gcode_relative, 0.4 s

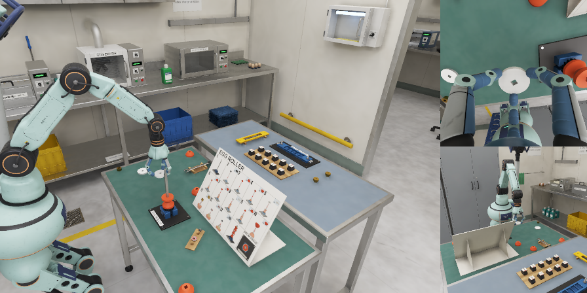R 489 -99 130, 1 0 -100, -66 -75 0, 53, tips 0 -31 146, 28 17 146, -33 20 146. Base. Camera 78 -1210 902, 49 73 -48, 83 -55 1

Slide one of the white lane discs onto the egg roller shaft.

G91 G1 X-16.4 Y-63.5 Z82.4 A-0.2 B0.0 C-11.0 S37.7
